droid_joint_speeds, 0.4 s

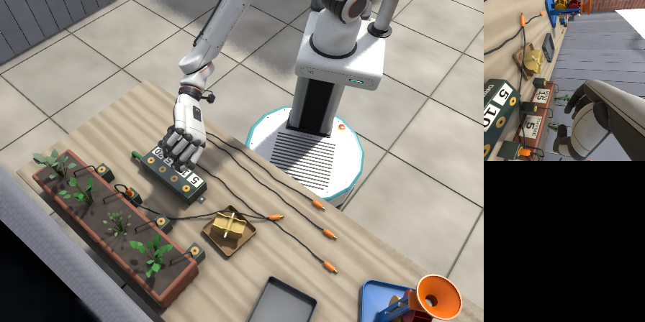R joints 44 38 104 -55 -54 -7, 695 -386 199, 66 -48 -58, 66 74 13, 16, tips 24 40 155, 24 94 156, 9 61 105, -14 57 94, -31 55 84. Torso joints 585. Base. Camera 1199 -40 1086, -53 -13 -83, -26 96 1

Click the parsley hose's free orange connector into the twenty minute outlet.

[-0.25, -0.29, 0.30, 0.00, 0.35, 0.61, 0.88, 0.000, 0.000, 0.000, 0.000, 0.000, 0.000, 0.000, 0.000, 0.000, 0.000, 0.000, 0.000, 0.000, 0.000, 0.000, 0.000, 0.000, 0.000, 0.000]
